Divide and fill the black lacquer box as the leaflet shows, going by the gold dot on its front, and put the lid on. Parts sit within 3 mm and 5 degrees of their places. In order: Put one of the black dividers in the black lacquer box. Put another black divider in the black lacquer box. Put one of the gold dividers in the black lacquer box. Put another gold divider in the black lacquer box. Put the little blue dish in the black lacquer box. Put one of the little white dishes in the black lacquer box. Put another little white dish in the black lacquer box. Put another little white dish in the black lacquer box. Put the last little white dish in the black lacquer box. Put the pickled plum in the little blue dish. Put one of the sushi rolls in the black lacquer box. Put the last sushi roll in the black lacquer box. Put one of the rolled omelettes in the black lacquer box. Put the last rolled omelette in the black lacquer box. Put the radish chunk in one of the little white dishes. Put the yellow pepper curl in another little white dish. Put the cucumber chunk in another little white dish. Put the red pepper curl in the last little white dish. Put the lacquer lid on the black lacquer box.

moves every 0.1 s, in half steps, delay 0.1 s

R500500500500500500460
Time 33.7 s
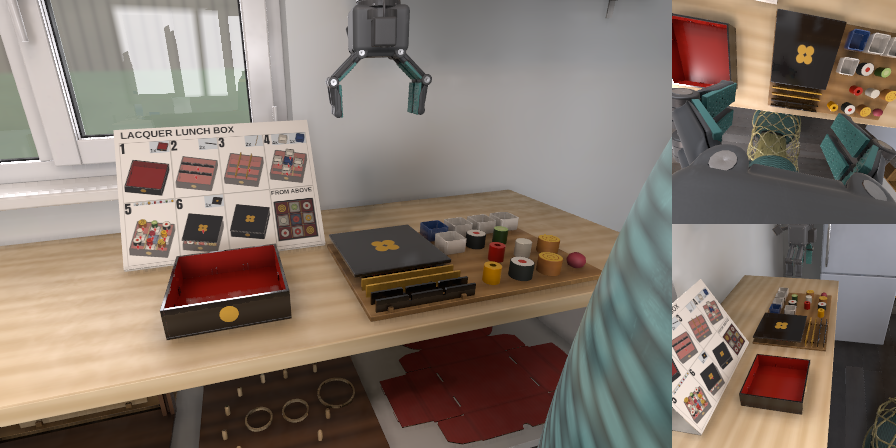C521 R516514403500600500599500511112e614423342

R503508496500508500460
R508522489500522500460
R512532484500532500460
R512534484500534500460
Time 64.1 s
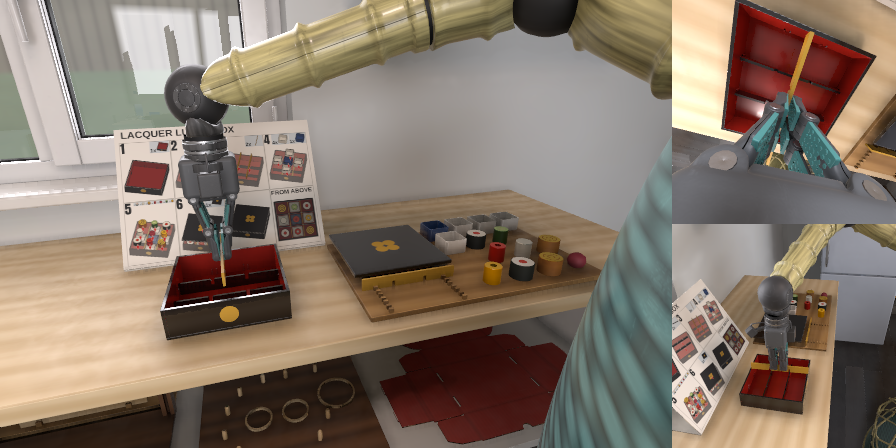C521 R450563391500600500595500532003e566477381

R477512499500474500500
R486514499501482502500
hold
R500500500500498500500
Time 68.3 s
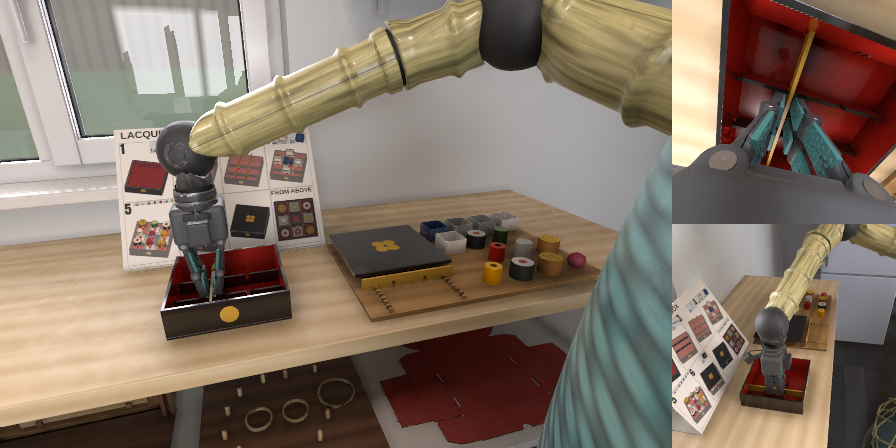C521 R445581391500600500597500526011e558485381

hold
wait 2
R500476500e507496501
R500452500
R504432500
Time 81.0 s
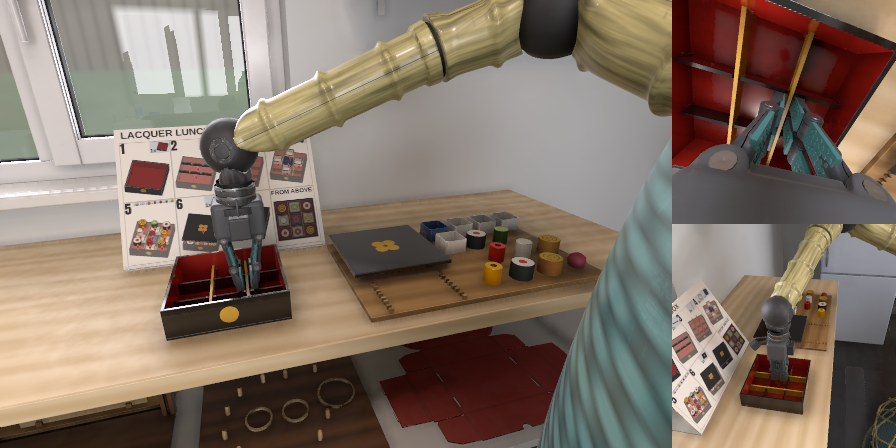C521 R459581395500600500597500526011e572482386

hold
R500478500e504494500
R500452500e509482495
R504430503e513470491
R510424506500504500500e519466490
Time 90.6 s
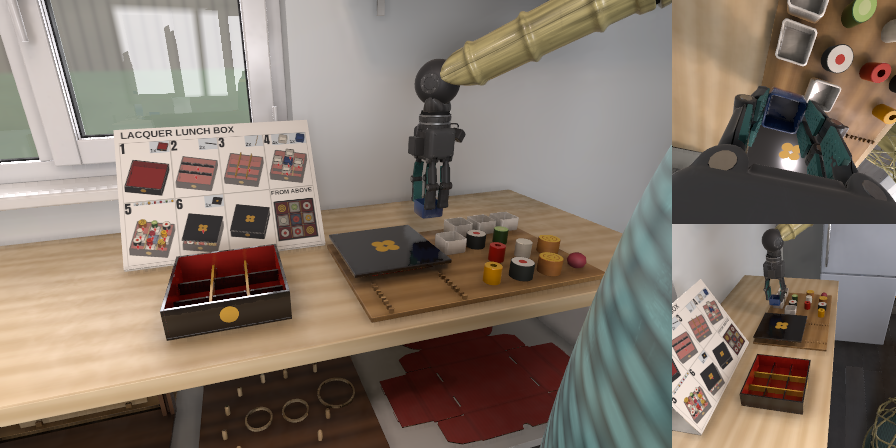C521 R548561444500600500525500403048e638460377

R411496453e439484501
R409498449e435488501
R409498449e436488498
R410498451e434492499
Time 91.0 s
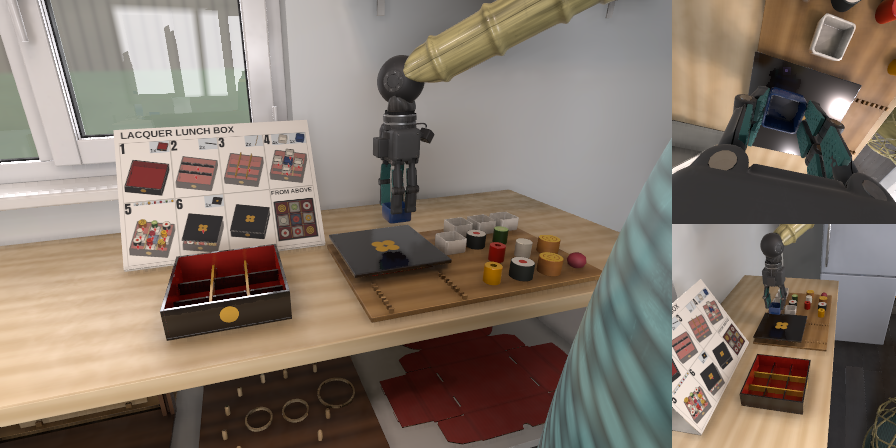C521 R525560433500600500525500403048e621456377

R408496452e433492498
R410498451e430494497
R409498449e429496495
R410498451e428498493
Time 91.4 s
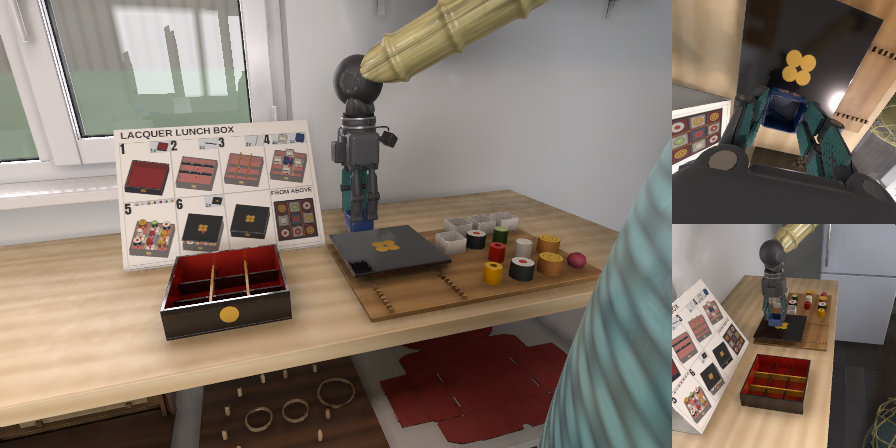C521 R505559422500600500525500403048e605454376

R410498451e427500491
R409498449e426502490
R410498451e425504488
R408498452e426504485
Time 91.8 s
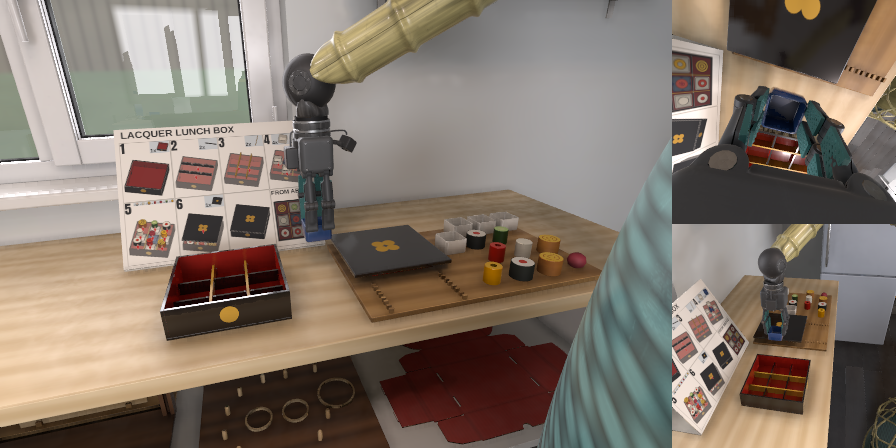C521 R485559411500600500525500403048e589454373

R410498451e425506483
R410500451e425510483
R410502451e424514482
R416508454e429516482
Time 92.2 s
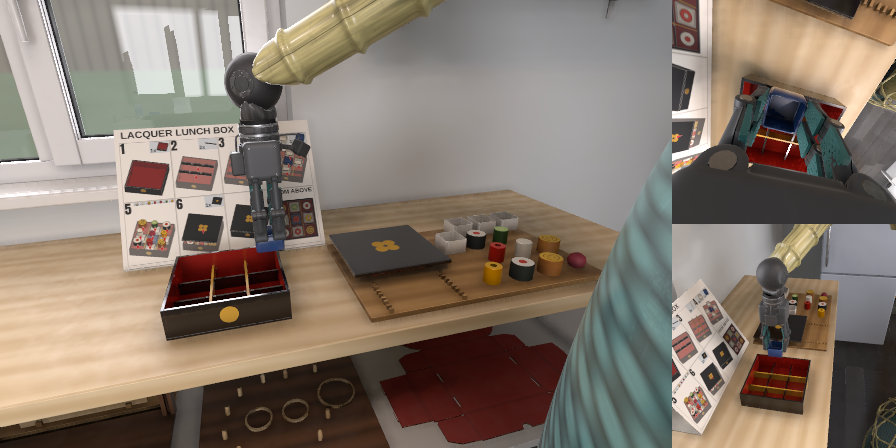C521 R467559401500600500525500403048e576455371

R425512458e436516482
R448516471e454516491
R472518486
R491510496
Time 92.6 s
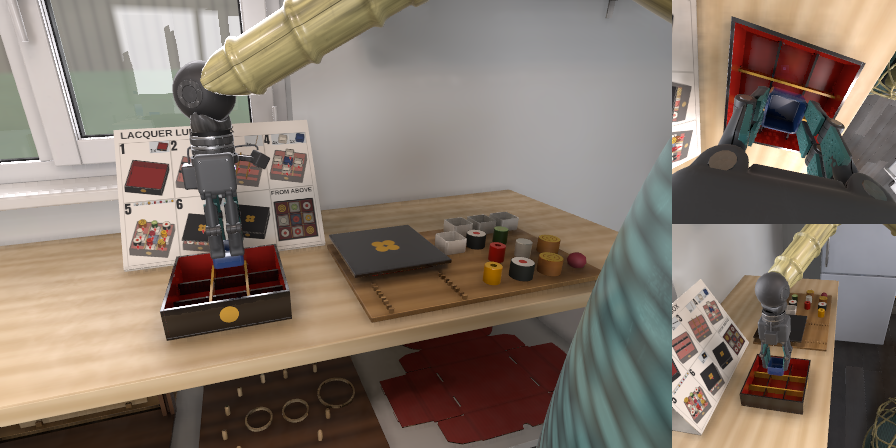C521 R452562393500600500525500403048e561460367

R499502498500498500500
hold
hold
hold
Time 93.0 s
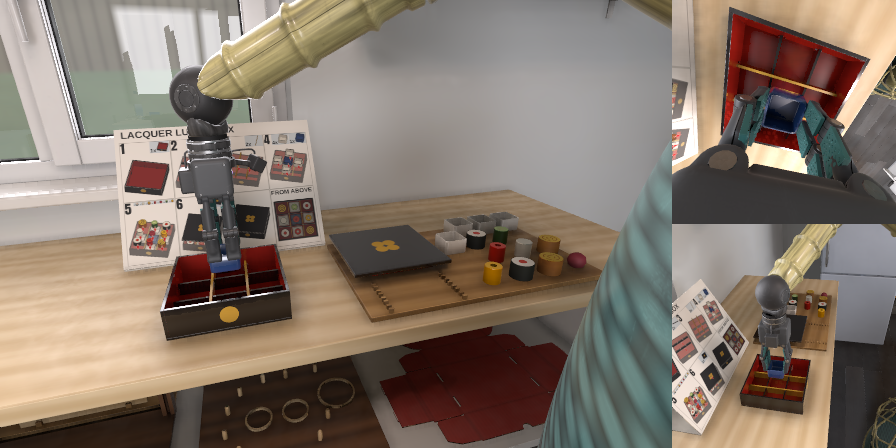C521 R452563393500600500526500403048e560460367

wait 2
R501520497
R501542497
R501554497e490520510
R501556497e491524512
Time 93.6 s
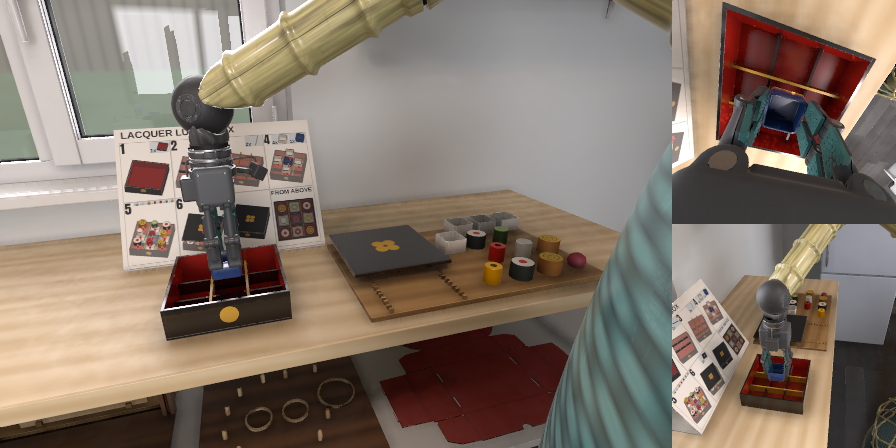C521 R452569393500600500525500403048e558463368

R502544499e491520509
R500528500e494512506
R500514500e496504502
R500504500500500500510e500502500
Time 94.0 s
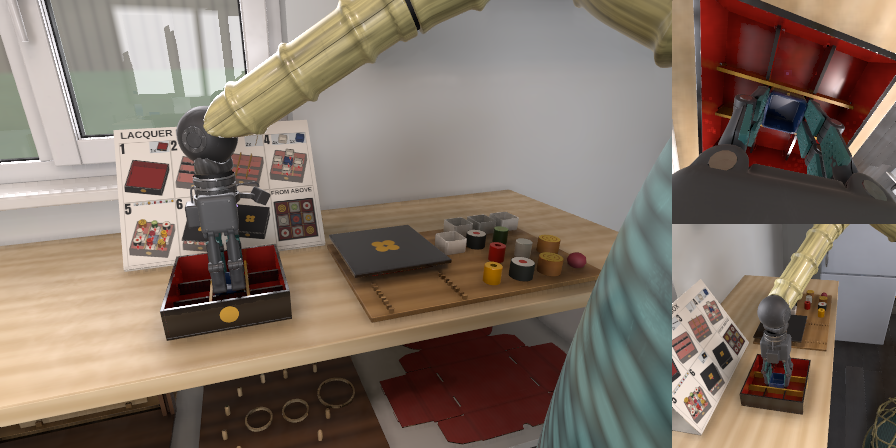C521 R452577393500600500525500403048e557466370

R500502500502500499506e500502500
Re499500498
hold
hold
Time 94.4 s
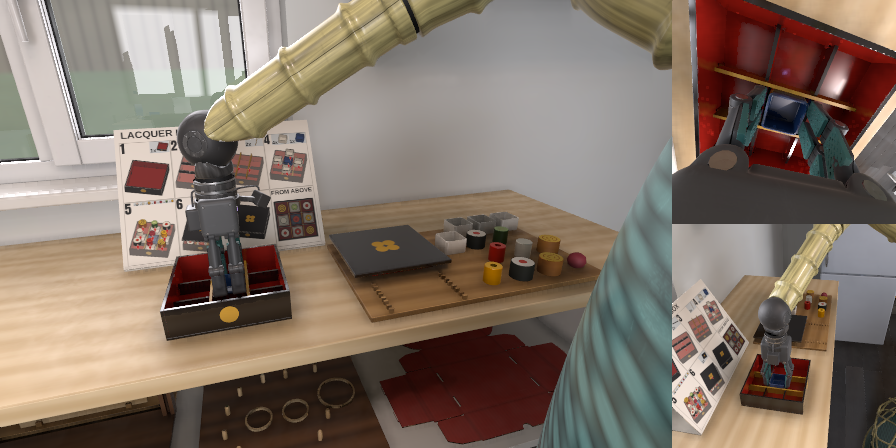C521 R452578393500600500526500403055e557466369

hold
hold
R499478498
R500454500
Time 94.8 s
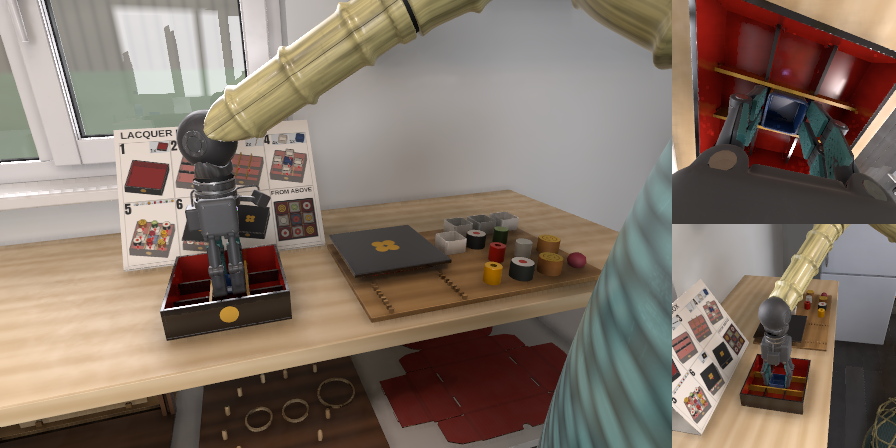C521 R452576393500600500525500403055e557465369

R505440502e521474493
R514440506e530474497
R535456515
R557478522498500501503
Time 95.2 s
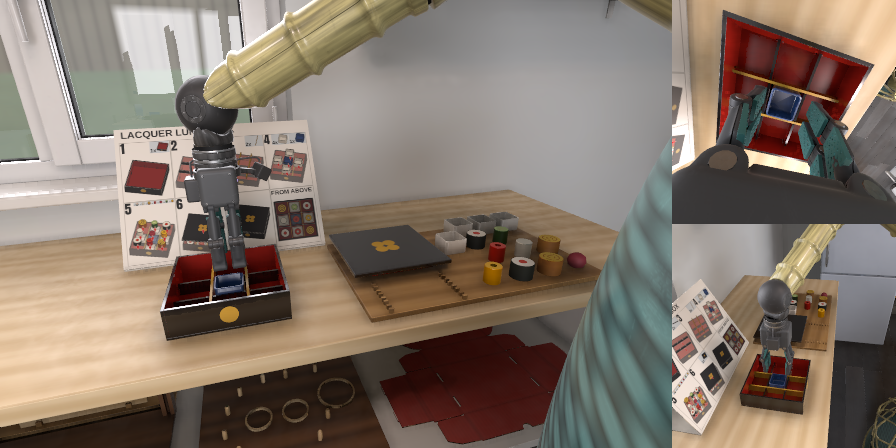C521 R454565394500600501525501403055e561460368

R579492528e569480515
R592496532e580482518
R598500534e582482517
R599500536e581484515
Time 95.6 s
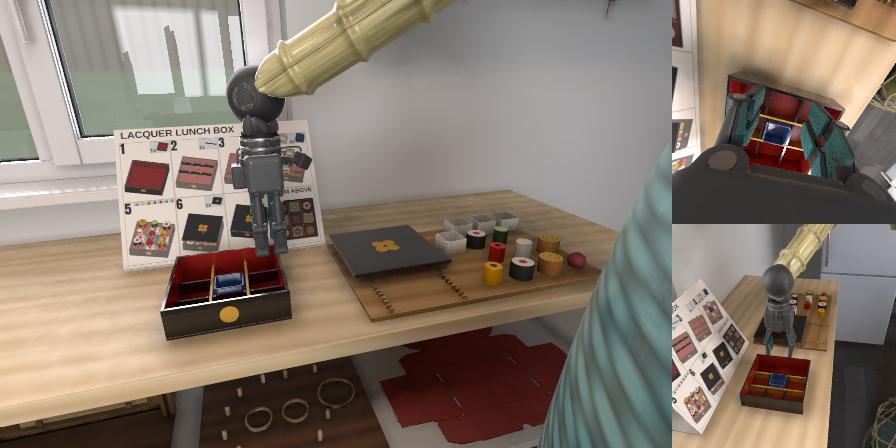C521 R473563400499600500525500403058e576455370

R597500536e582488513
R597500536e580490509
R599500536e581492507
R596498535e581494507
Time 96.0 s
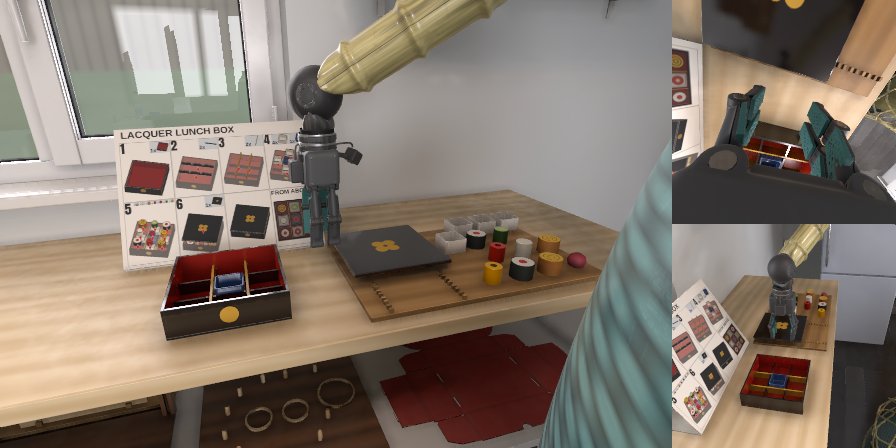C521 R497563409499600500526500403058e599452373

R597500536e580496505
R597500536e578498501
R598500534e579500499
R596500535e578502497
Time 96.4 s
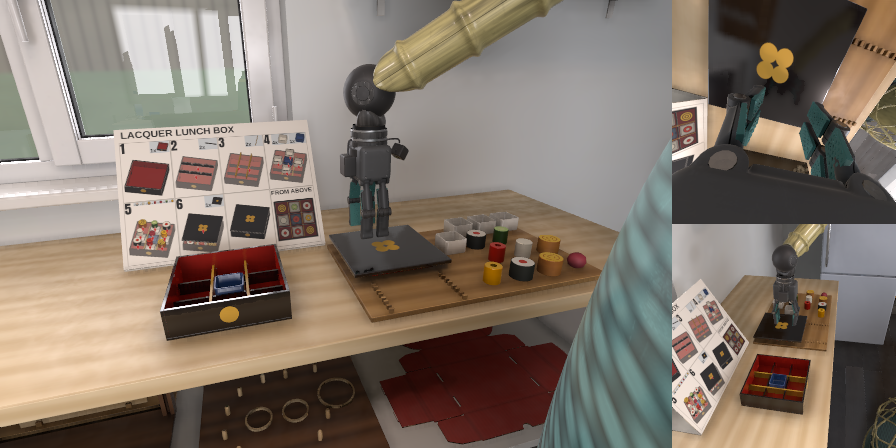C521 R516563416499600500526500403058e613451374

R597500536e578504497
R597500536e577506495
R597502536e575508492
R595506533e570512492
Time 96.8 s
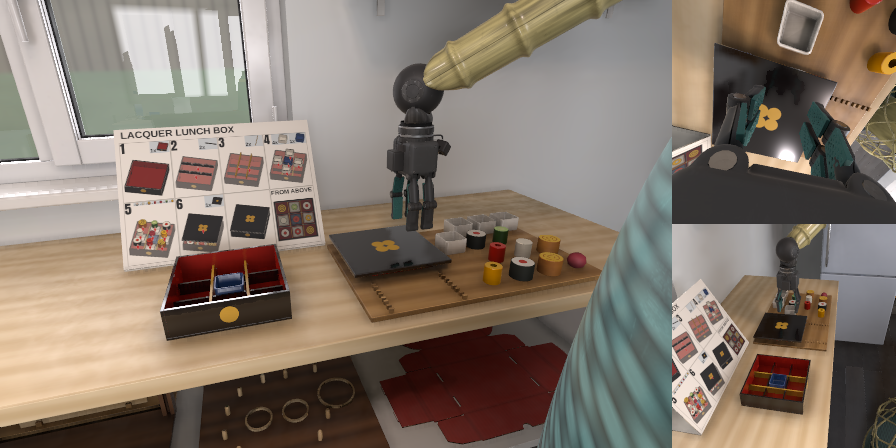C521 R541564425499600500526500403058e635453372

R590512531e565514494
R577518529e553514497
R552522520e532514501
R525520509
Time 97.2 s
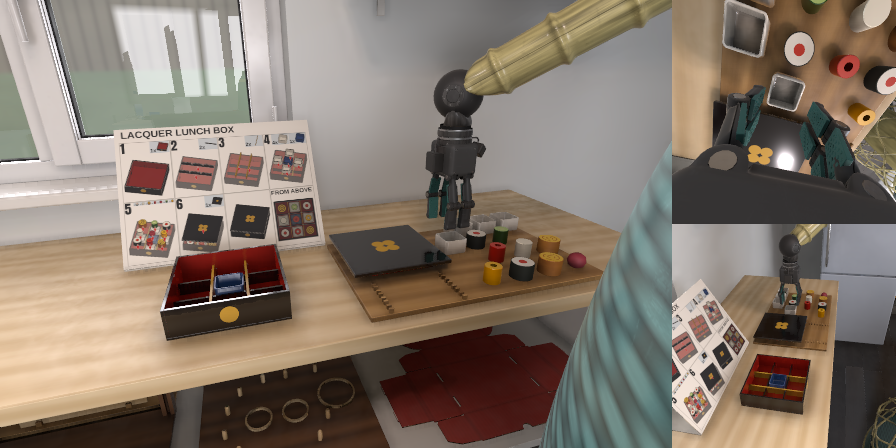C521 R558567431499600500525500403058e648456372

R508512502501498497500
hold
R500500500500500500500
hold
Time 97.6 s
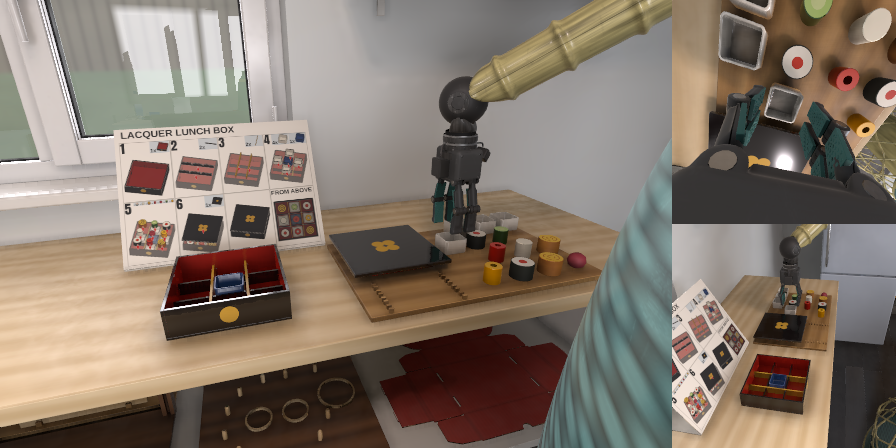C521 R559569431500600500526500403058e648457372

hold
R497498499
hold
hold
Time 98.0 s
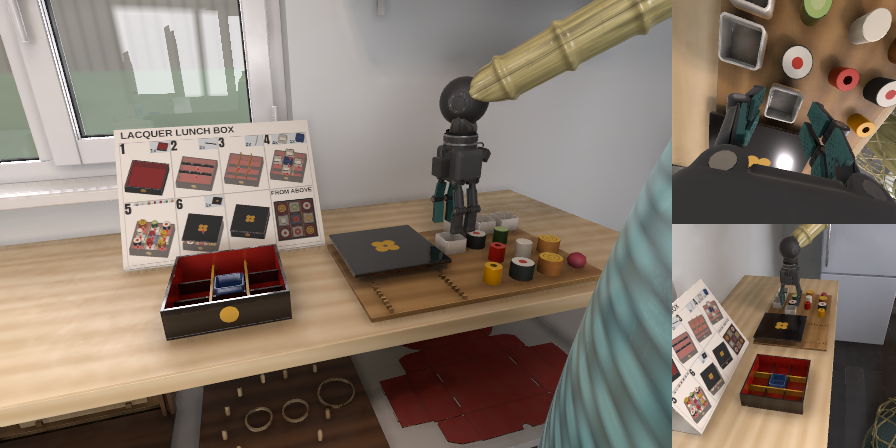C521 R559569431500600500526500403058e648457372

hold
R497516499
R497530499500502500500
R497532499
R497526499e496512509
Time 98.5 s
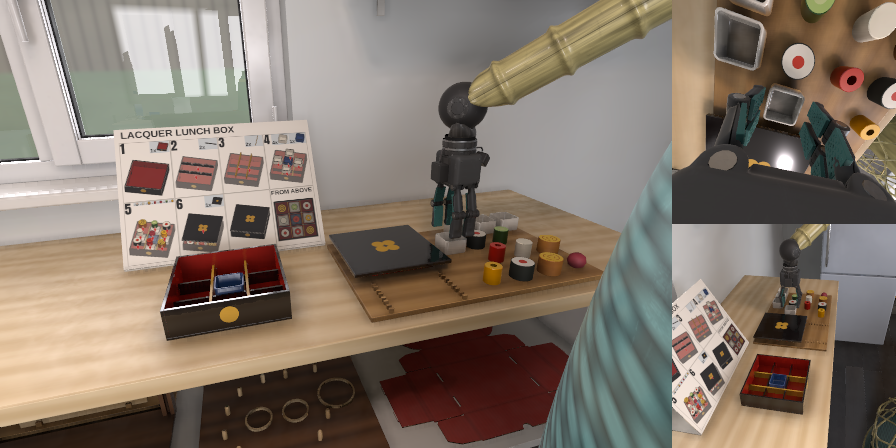C521 R559572431500600500525500403058e647458373

R499514498e501510506
hold
hold
R499498498500500500487
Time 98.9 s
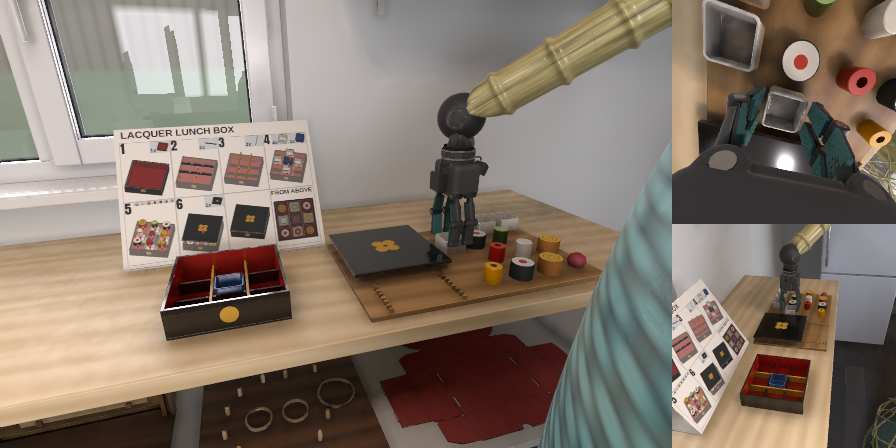C521 R558576431500600500525500403058e646459374

hold
hold
hold
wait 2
Re506508503
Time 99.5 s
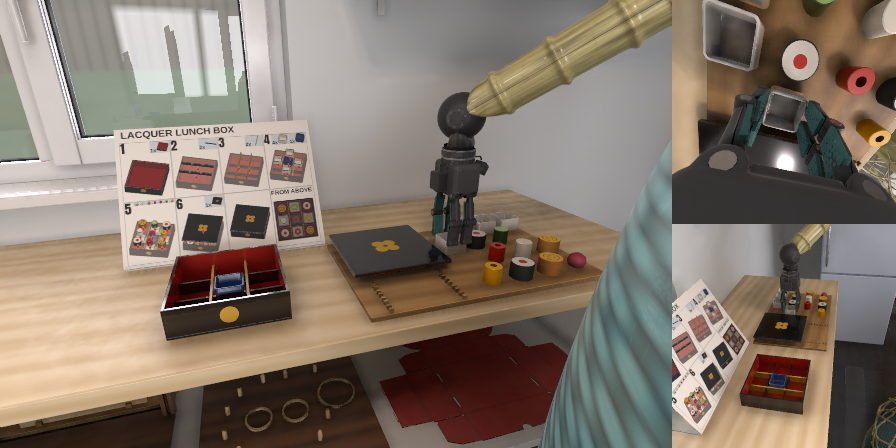C521 R558576431500600500525500403048e646459374

Re516520509
Re525530514
Re528534514
R500484500
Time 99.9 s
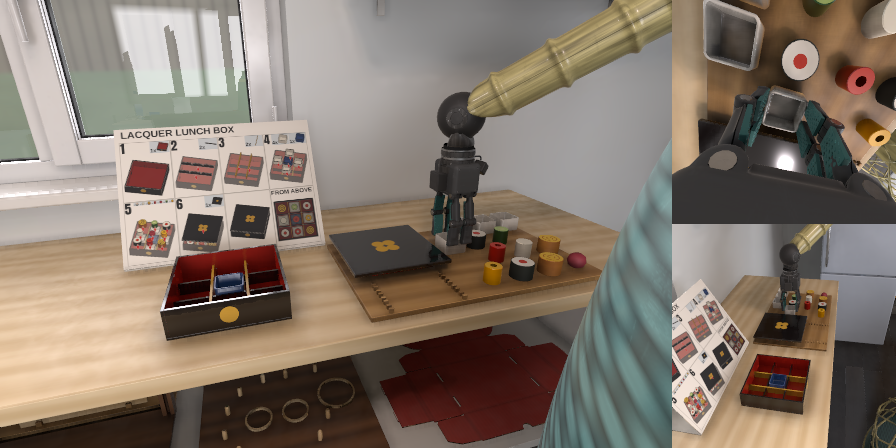C521 R558576431500600500525500403048e651465377

R498462501
R495440498
R488428495
R467440488
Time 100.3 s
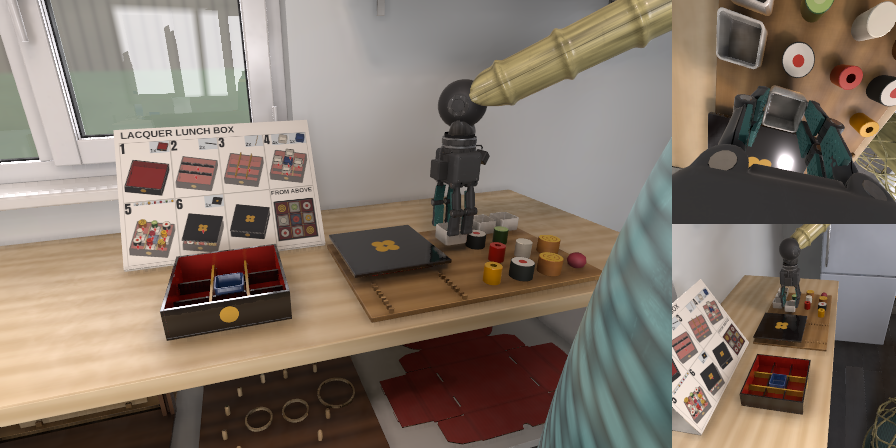C521 R558568431500600500525500403048e652462374

R439466479e459482499
R416488470e439488510
R405496467e427488512
R400496465e423490512
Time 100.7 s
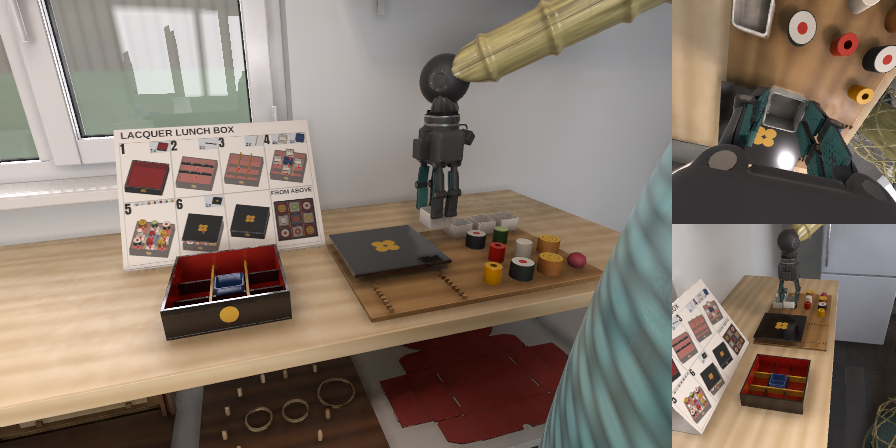C521 R543559426500600500525500403048e639456374

R399498464e422492510
R399500464e421494509
R401500464e420496507
R401498464e418496503
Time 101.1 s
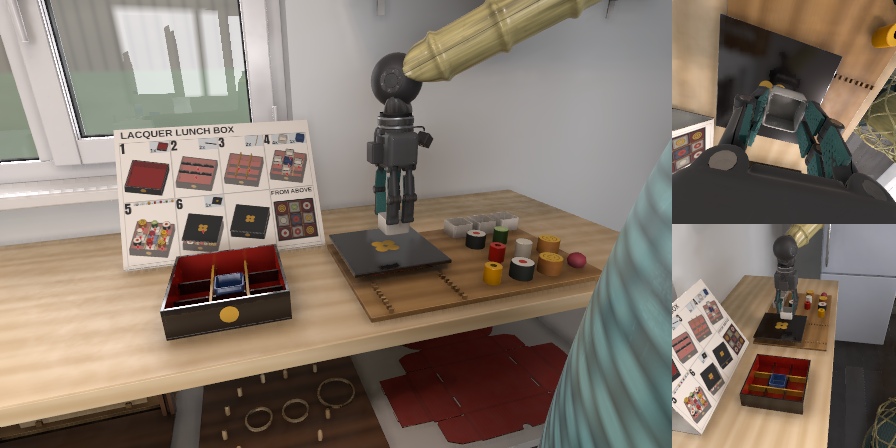C521 R523559419500600500525500403048e625455376

R400496463e417498502
R399498464e416502500
R401498464e417506497
R401498464e418508494
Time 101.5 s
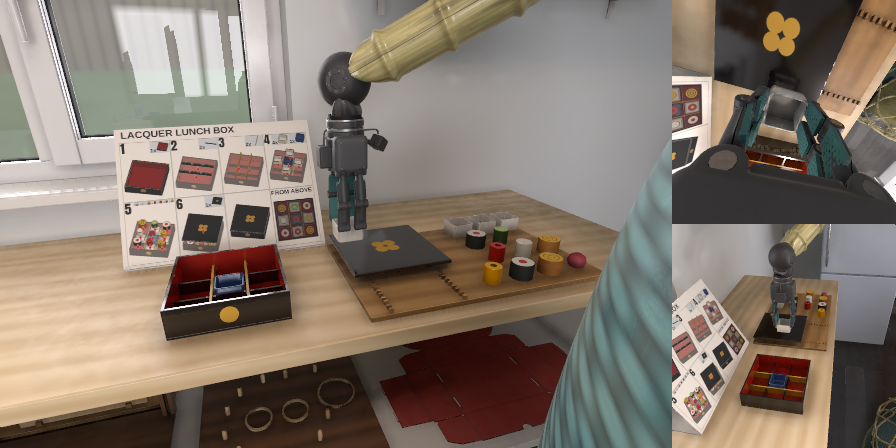C521 R498559410500600500525499403048e601455376

R401498464e415508494
R399498464e413510490
R399498464e414514487
R401500464503500501500e415518486
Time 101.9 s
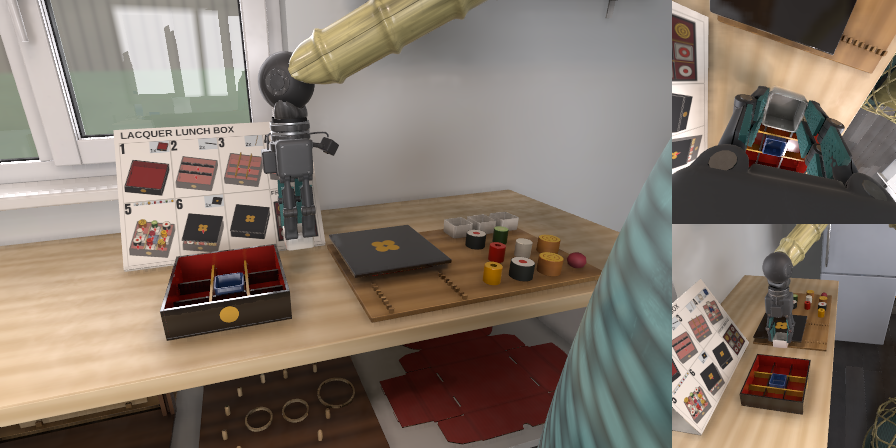C521 R479558403500600499525499403048e586456374

R401498464e416518484
R401500464e414520480
R400504463e413526478
R410508467e421528479
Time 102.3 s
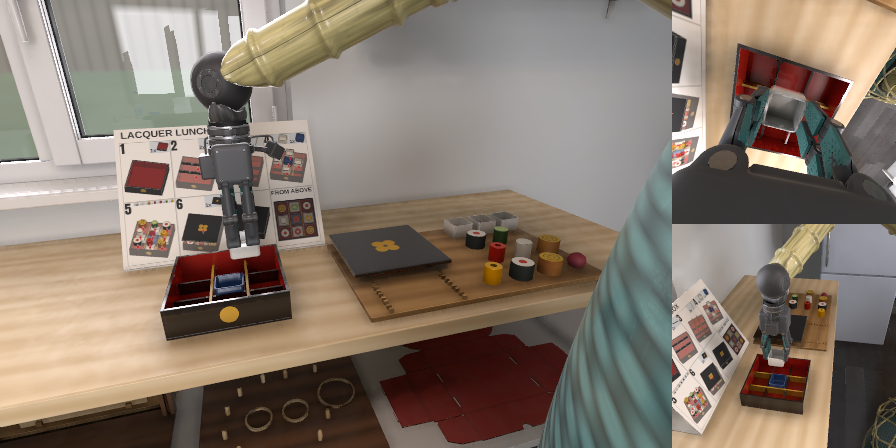C521 R454558395501600500525500403048e562462370

R421510472e434534488
R444514480e456534499
R469518489
R488512495
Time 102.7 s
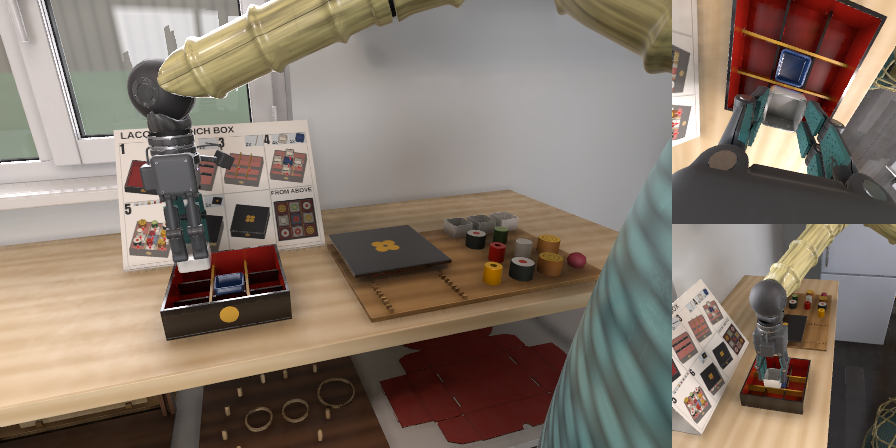C521 R438561389501600500525500403048e551469368

hold
hold
hold
hold
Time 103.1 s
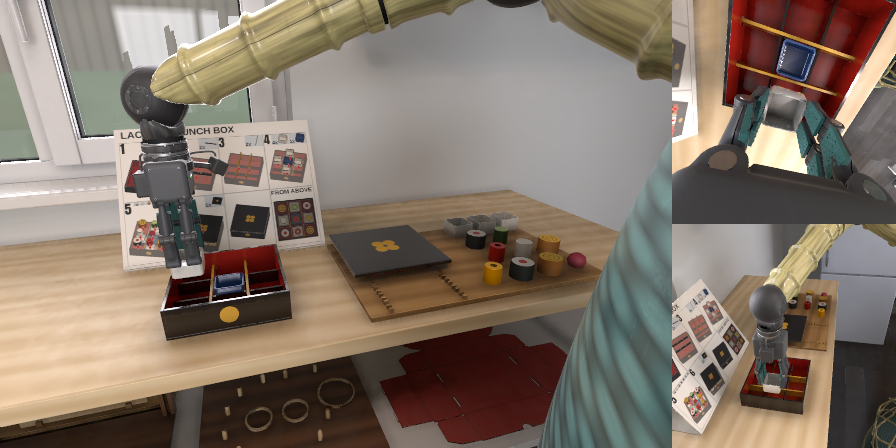C521 R437562389500600500525500403048e550469368

R500500500
hold
R501500502
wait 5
R502520499
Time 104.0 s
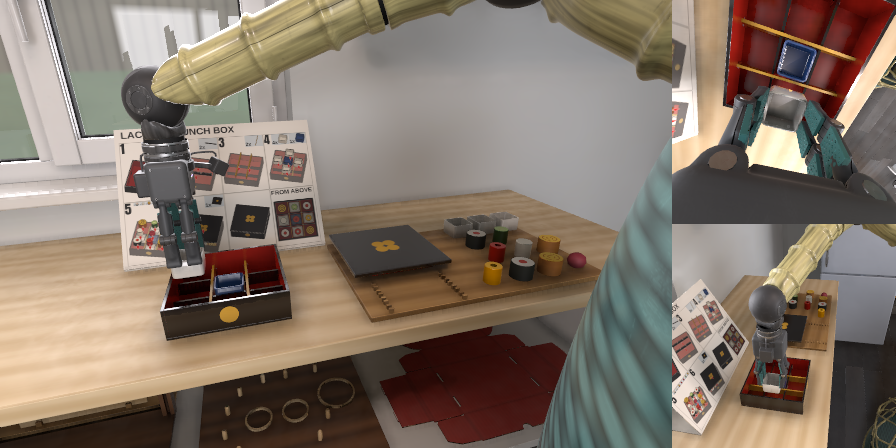C521 R437563389500600500525500403048e550469368

R502544499
R499556498e492526511
R499554498e493530513
R502544499e496526514
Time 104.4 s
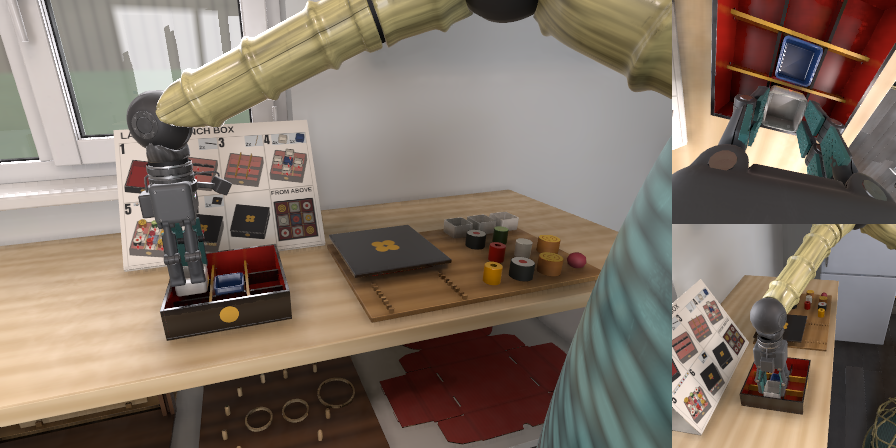C521 R437572389500600500525500403048e549473369

R502528499e500522513
R500512500e503514510
R500504500500500500510e500506504
R499504498500500500506e498502501
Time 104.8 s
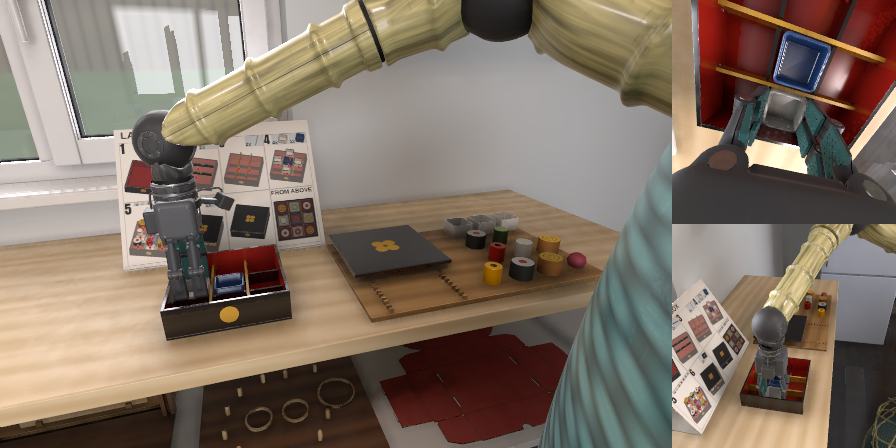C521 R438577389500600500525500403049e549477372

Re499500498
hold
hold
hold
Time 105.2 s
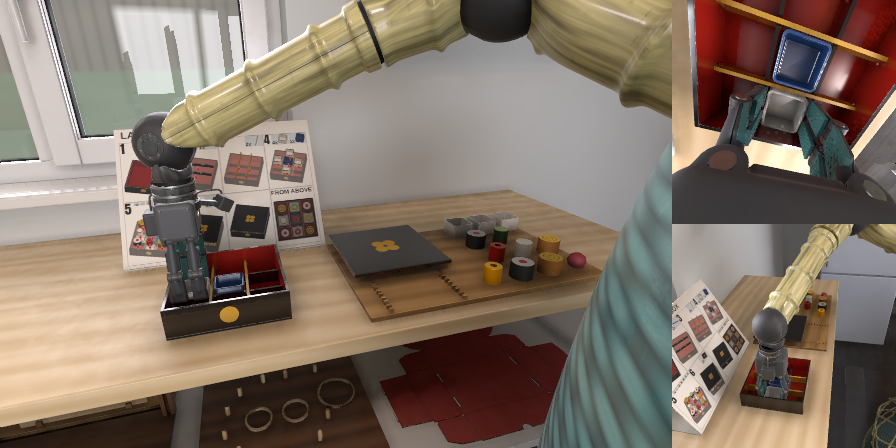C521 R438578389500600500525500403055e549477372

hold
R500478500
R503456501
R505442502e514476497
R512440505
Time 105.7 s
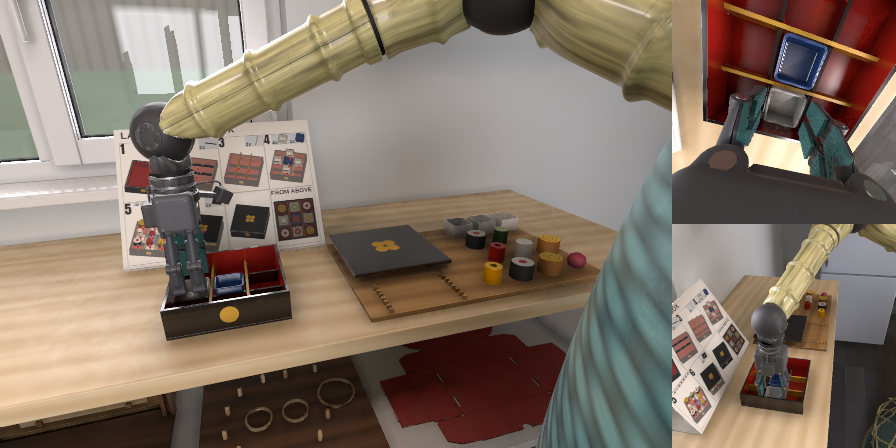C521 R438573389500600500525500403055e550475371

R529454516
R549476524499500498503
R571492535e563486525
R586498542e578486531
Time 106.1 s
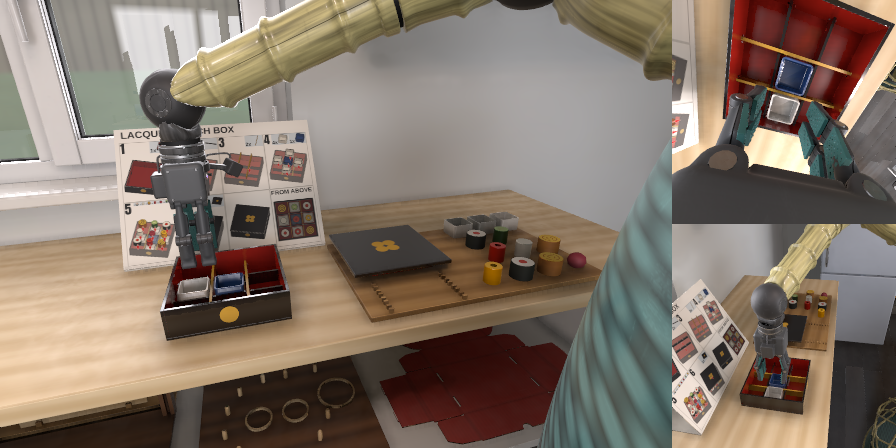C521 R444563392500600500525500403055e557469371

R593500546e582484526
R592498544e582484522
R592500544e582488522
R593500546e581490520
